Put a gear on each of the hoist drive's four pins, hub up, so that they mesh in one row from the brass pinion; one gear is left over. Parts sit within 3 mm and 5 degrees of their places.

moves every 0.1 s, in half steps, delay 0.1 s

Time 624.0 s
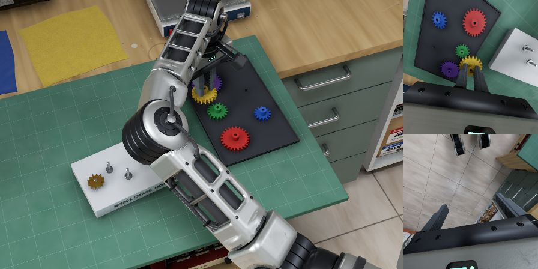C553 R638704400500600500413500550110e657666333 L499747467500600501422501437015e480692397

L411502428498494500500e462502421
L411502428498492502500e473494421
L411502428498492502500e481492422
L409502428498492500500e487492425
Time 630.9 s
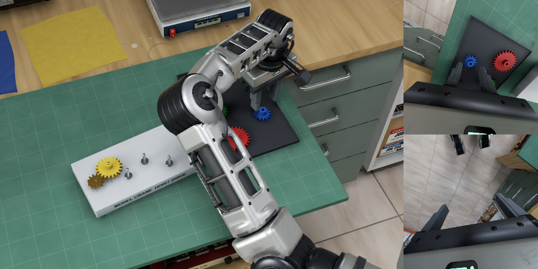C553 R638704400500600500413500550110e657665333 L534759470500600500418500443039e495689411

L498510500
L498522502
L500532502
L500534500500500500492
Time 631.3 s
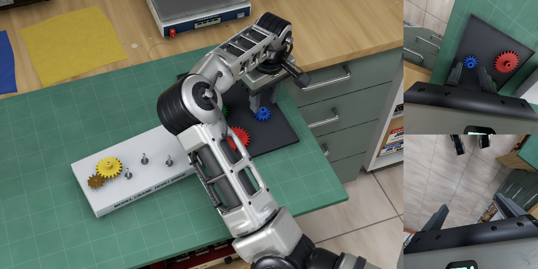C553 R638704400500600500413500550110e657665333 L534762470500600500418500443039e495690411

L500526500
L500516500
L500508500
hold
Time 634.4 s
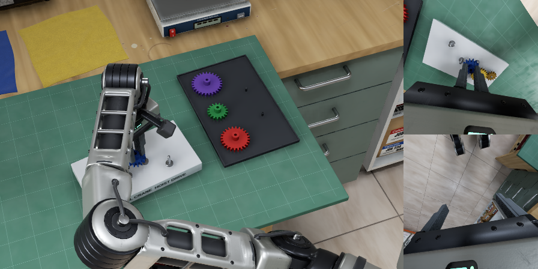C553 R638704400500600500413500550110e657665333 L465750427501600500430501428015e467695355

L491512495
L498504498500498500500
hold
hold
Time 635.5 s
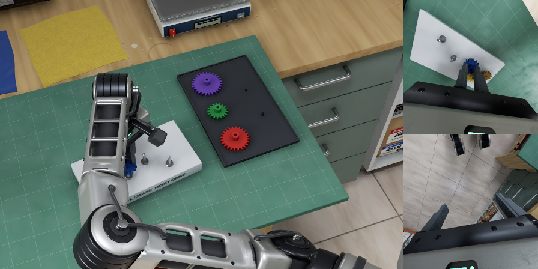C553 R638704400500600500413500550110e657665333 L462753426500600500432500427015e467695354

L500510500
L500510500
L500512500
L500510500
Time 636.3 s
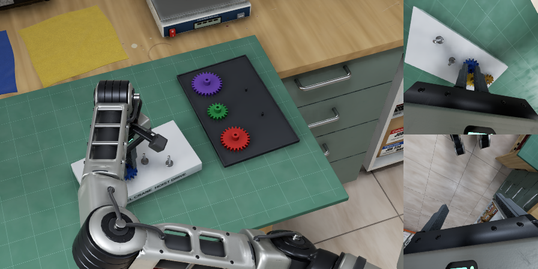C553 R638704400500600500413500550110e657665333 L462758426500600500432500427015e466697354

L500510500
L500510500
L500508500
hold
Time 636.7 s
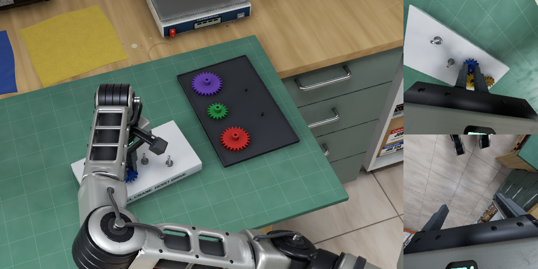C553 R638704400500600500413500550110e657665333 L462760426500600500432500427015e466697354

hold
L500502500500500500512
hold
hold
hold
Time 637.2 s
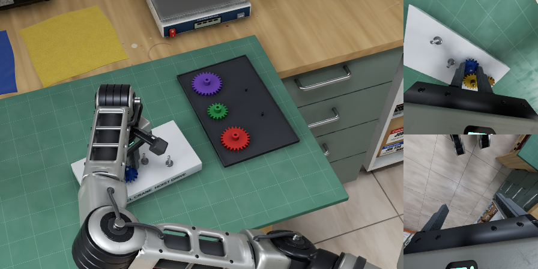C553 R638704400500600500413500550110e657665333 L462760426500600500432500427027e466697354

L500500500
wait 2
L500486500
L504470501
L524456511500502500500
L548454522500504500512
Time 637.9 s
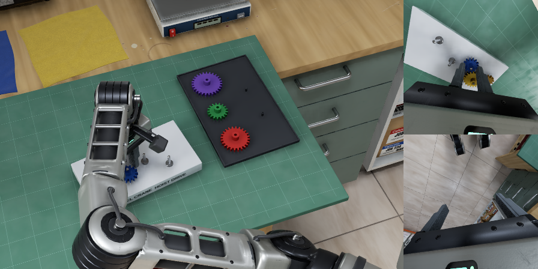C553 R638704400500600500413500550110e657665333 L463757426500600500432500427027e466696354

L572470534500506500500
L589490544500508500500
L600502548500510500500
L600504548500510498500
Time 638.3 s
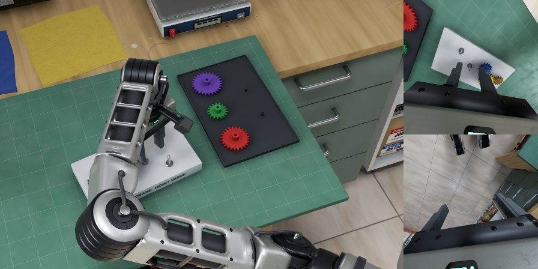C553 R638704400500600500413500550110e657665333 L477750433500600500429500430039e467694361

L600502546502510498500
L598504547502510500500e511508577
L598510547500510500500e516512583
L593520545500510498500e520520584
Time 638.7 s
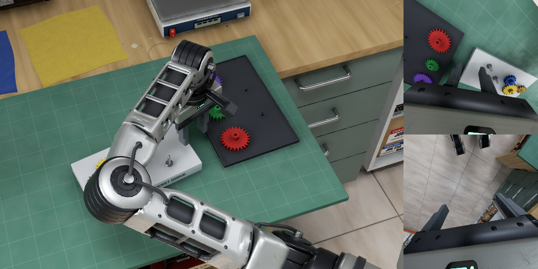C553 R638704400500600500413500550110e657665333 L498751443500600500424500435039e469695377

L578528537500510498500
L561532530502510498500
L539526521502508500500
L522518513502506500500
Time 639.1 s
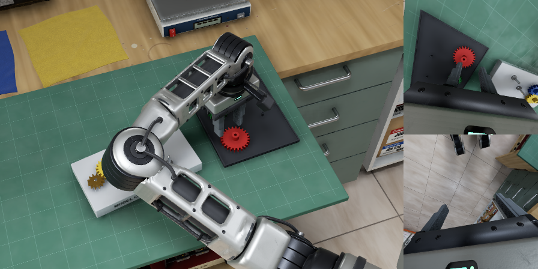C553 R638704400500600500413500550110e657665333 L515756451500600500419500441039e473700393

L509508507
L502502502
hold
hold
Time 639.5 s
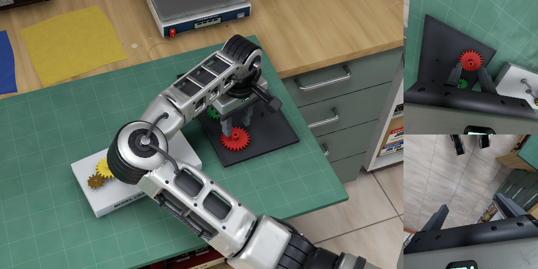C553 R638704400500600500413500550110e657665333 L518759453500600500418500443039e474701395

hold
L500510500
L500522500
L500530500
L500534500500502500492
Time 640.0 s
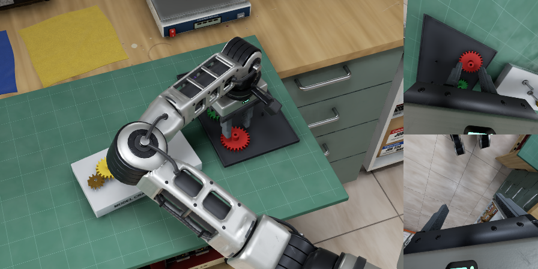C553 R638704400500600500413500550110e657665333 L518761453500600500418500443039e473701396

L500528500
L500518500
hold
hold
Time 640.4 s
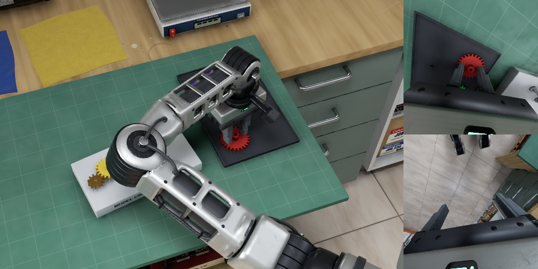C553 R638704401500600500413500550110e657665333 L518766453500600500417500444031e473704396

L500500500500498500469
hold
hold
hold
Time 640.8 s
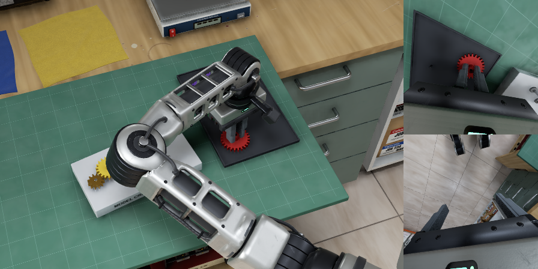C553 R638704400500600500413500550110e657665333 L518767453500600500418500443014e473704396

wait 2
L500486500
L500470500
L496442499500502500500
L489424495
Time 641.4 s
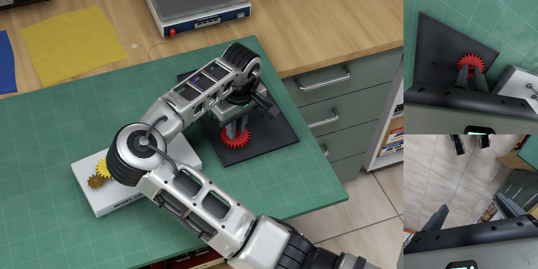C553 R638704400500600500413500550110e657665333 L518762453500600500418500443014e473703396

L464424487
L436442477
L415468468498502500500e473496437
L404490463e476492429
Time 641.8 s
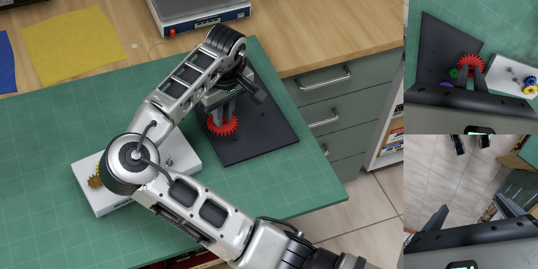C553 R638704400500600500413500550110e657666333 L508748449501600501417501444014e471700389

L402502462498502502500e481490426
L402504463500502502500
L402506463500502500500
L404508465498502500500
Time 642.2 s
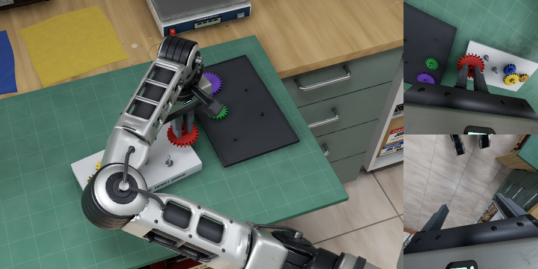C553 R638704400500600500413500550110e657666333 L488748441501600501416501445014e467698374

L419512469498502502500
L436516477
L460516486500502502500
L481516493
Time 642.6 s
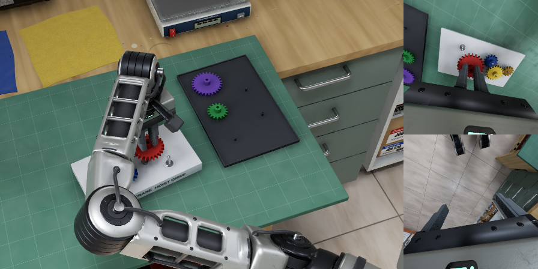C553 R638704400500600500413500550110e657666333 L472751435500600500416500446014e465698364

L493510497
hold
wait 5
L500502502
L500506502500502500500
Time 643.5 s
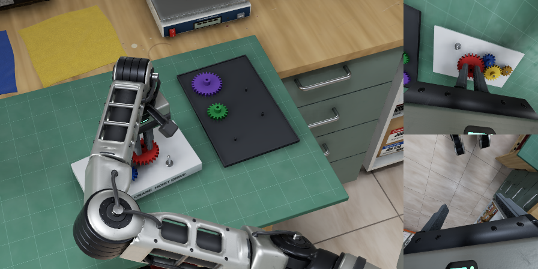C553 R638704400500600500413500550110e657666333 L470752434500600500415500447014e465699362

L500510500
L500510500
L500510500
L500510500
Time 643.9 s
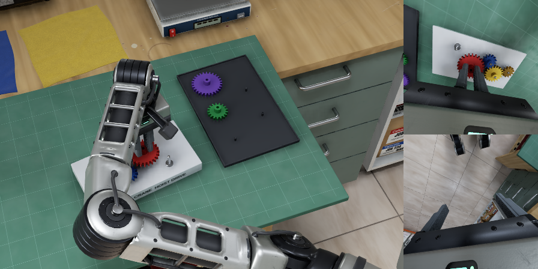C553 R638704400500600500413500550110e657666333 L470754435500600500415500448014e465699363

L500512500
L500510500
L500510500
L500510502
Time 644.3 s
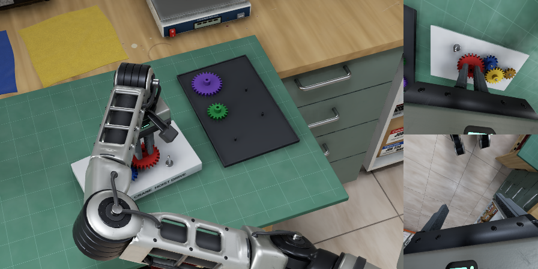C553 R638704400500600500413500550110e657666333 L470757435500600500415500448014e465700363

L500510502
L500510500
L500510500
L500510500
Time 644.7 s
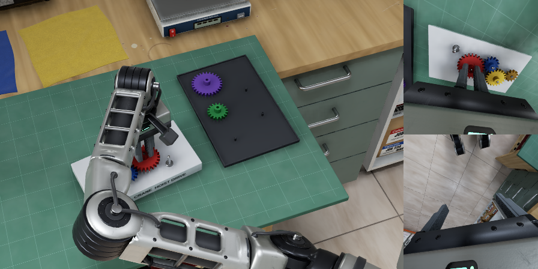C553 R638704400500600500413500550110e657666333 L470759435500600500415500448014e464700363

hold
L500502502
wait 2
L500502500500500500513
hold
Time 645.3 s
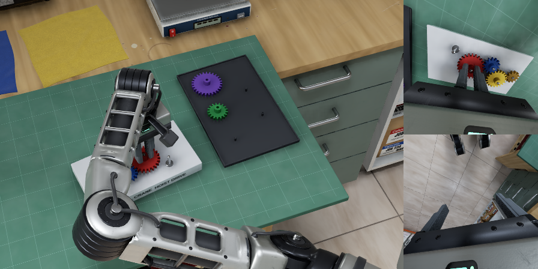C553 R638704400500600500413500550110e657666333 L470760435500600500415500448014e464700363

hold
hold
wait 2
L500484500
L503468504
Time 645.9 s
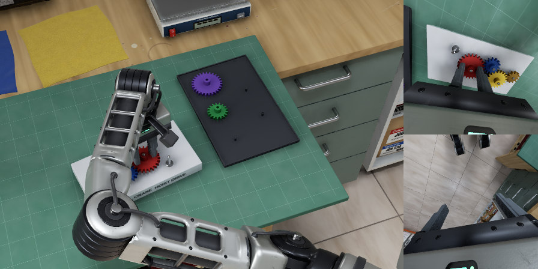C553 R638704400500600500413500550110e657666333 L470760435500600500415500448027e464700363

L521456521
L544456540500500500512
L565472559500498500500
L577490574
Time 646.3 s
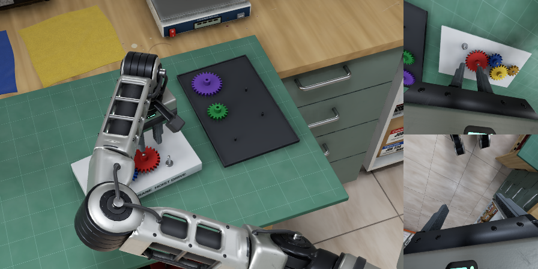C553 R638704400500600500413500550110e657666333 L475752439500600500415500448029e465699368

L582502579500498500500
L580506578500498500500
L568508565
L556510553502498498500e523524565
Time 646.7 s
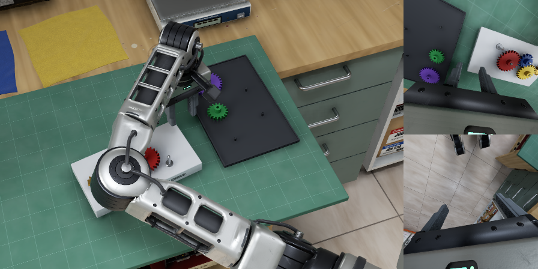C553 R638704400500600500413500550110e657666333 L492751455499600499416499446039e468705388

L549510548502496498500e529494548
L547518548e538470543
L549528548502498500500
L542528538
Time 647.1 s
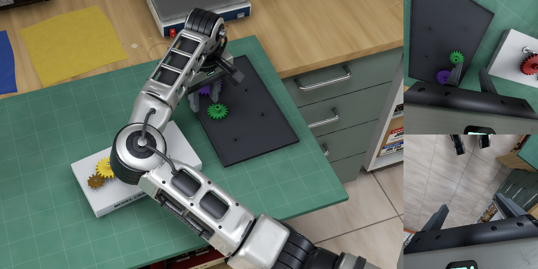C553 R638704400500600500413500550110e657665333 L502754466500600499417500444039e475705400

L528520524
L514510512502500500500
L505502505
hold
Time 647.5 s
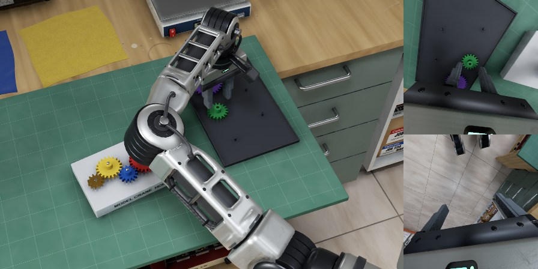C553 R638704400500600500413500550110e657665333 L509759471500600499417500444039e480702405

hold
hold
L500510500
L500522502
L498532502
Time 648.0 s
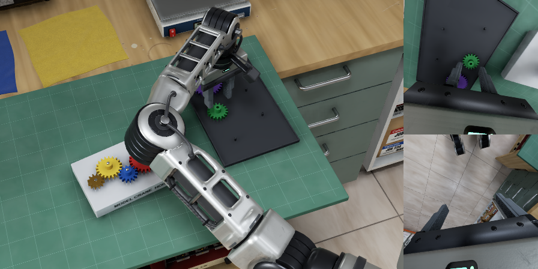C553 R638704400500600500413500550110e657665333 L509759472500600500417500444039e480702405

L500534500500500500491
L500526500
L500516500
L500508500
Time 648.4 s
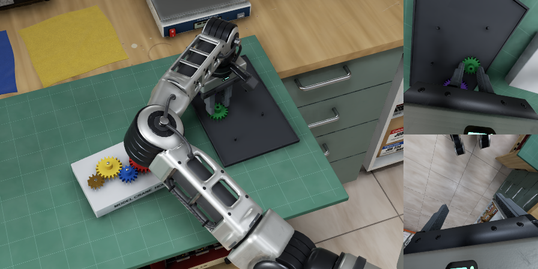C553 R638704400500600500413500550110e657665333 L509766472500600500417500444030e480704406

hold
hold
L500500500500500500470
hold
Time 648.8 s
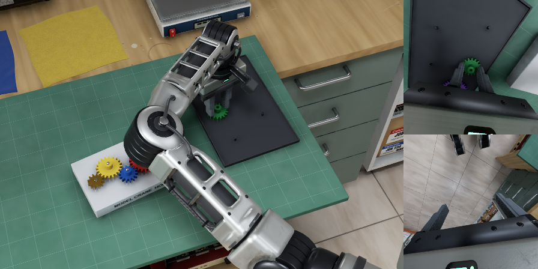C553 R638704400500600500413500550110e657665333 L509767472500600500417500444030e480704406

hold
hold
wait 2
L500484500
L500464500
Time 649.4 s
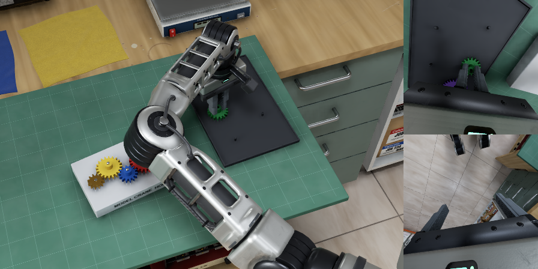C553 R638704400500600500413500550110e657665333 L509767472500600500417500444014e480704406

L497434494
L490416485
L477430467500498500500e474508471
L464458449e454540464
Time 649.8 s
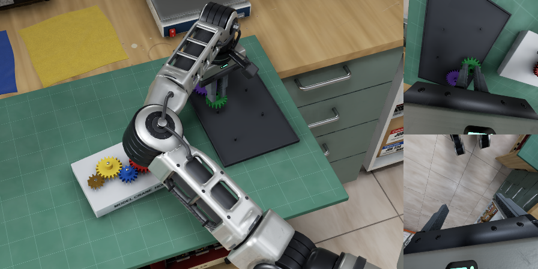C553 R638704400500600500413500550110e657665333 L507752470500600500417500444014e480701404

L459478441e452552460
L464488447e462536459
L469498450e471508454
L469504452e480476444
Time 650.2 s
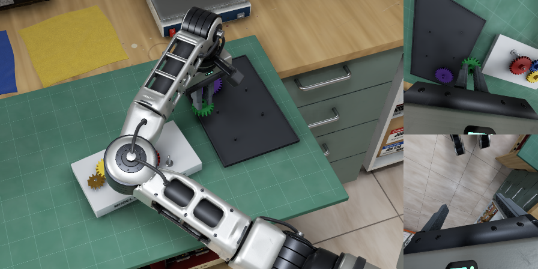C553 R638704400500600500413500550110e657666333 L500747458501600501418501443014e470709396

L464504447e486454429
L451502428e487450409
L443504415500498500500e485462395
L448512421
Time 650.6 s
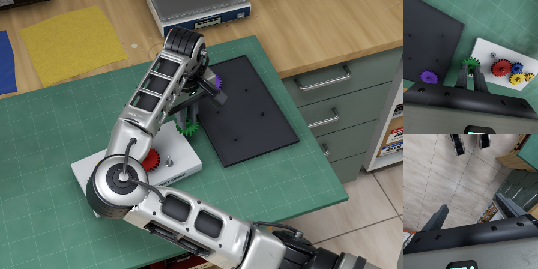C553 R638704401500600500413500550110e657666333 L491748445500600500418500443014e467702380

L461518439498498500500
L477520463498498500500
L490516483
L495510495
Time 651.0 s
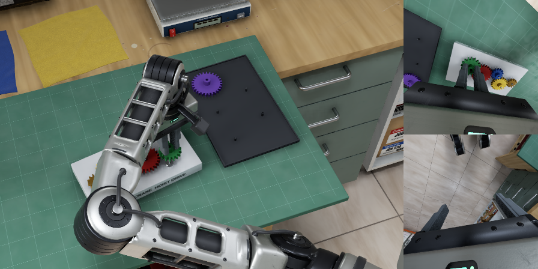C553 R638704400500600500413500550110e657665333 L483752433500600500419501441014e465699364

hold
hold
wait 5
L498504502500502500500
L498508502
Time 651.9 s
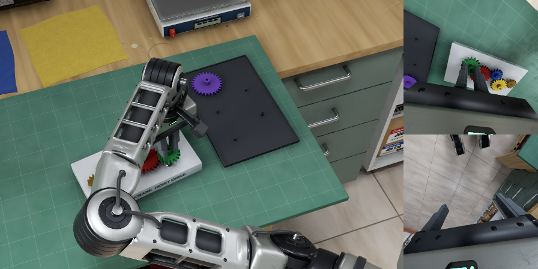C553 R638704400500600500413500550110e657665333 L483752433500600500419500441014e465699363

L498510500
L500510500
L500510500
L500512500
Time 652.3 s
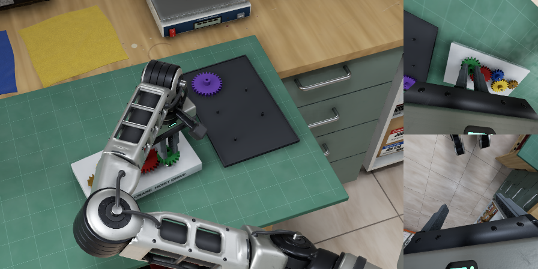C553 R638704400500600500413500550110e657665333 L483754433500600500418500442014e465699363

L500512500
L500510500
L500510500
L500510500
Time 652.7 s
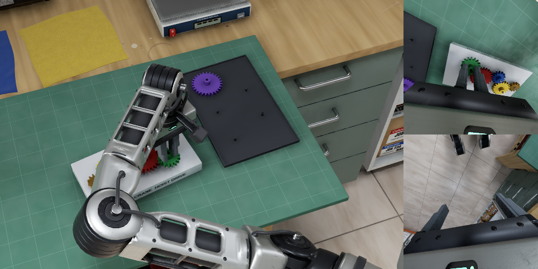C553 R638704400500600500413500550110e657665333 L483757433500600500418500442014e465700363

L500510500
L500510500
L500510500
L500508500
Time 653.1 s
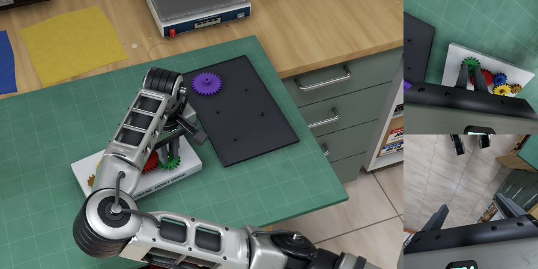C553 R638704400500600500413500550110e657665333 L483759433500600500418500442014e464700363

L500506500
hold
hold
L500502500500500500513
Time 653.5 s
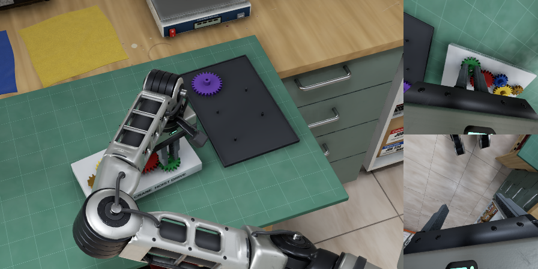C553 R638704400500600500413500550110e657665333 L483760433500600500418500442014e464700364

hold
hold
hold
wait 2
L500486500
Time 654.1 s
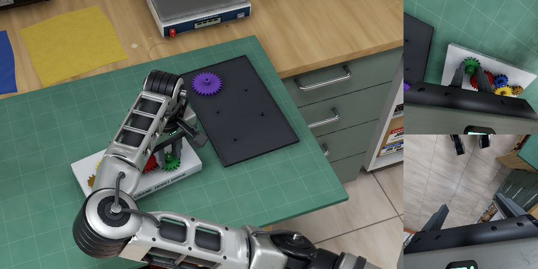C553 R638704400500600500413500550110e657665333 L483760433500600500418500442027e464700364

L498468500
L497440496
L495416493500500500540
L489406481500500500540
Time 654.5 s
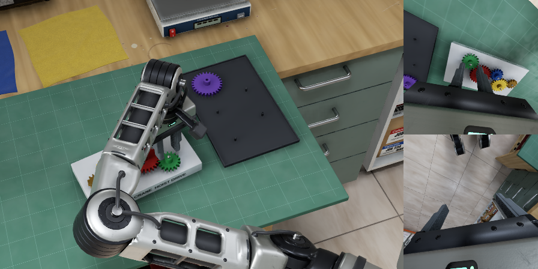C553 R638704401500600500413500550110e657665333 L483751433500600500418500442030e465699363

L486406470498500500540
L483420466498500500540
L483438468500500500525
L486460476
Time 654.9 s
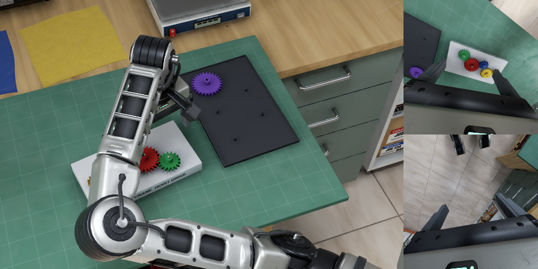C553 R638704400500600500413500550110e657665333 L479732427500600500418500442110e467695359

L492474485
L497488492
hold
hold
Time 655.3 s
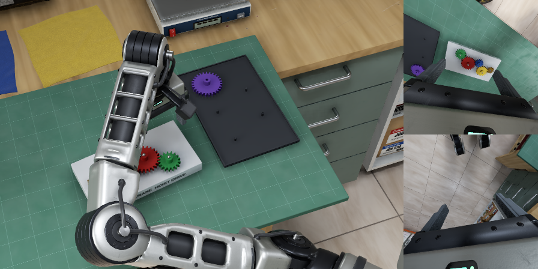C553 R638704400500600500413500550110e657665333 L478727424500600500419500442110e468694356

hold
hold
hold
hold
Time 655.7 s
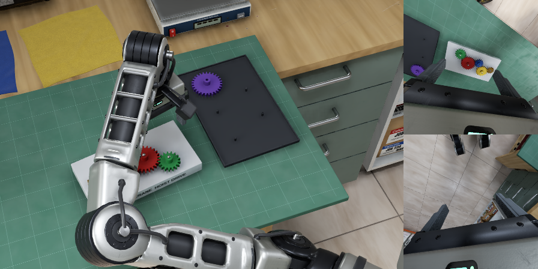C553 R638704400500600500413500550110e657665333 L478727424500600500419500442110e468694355

hold
hold
hold
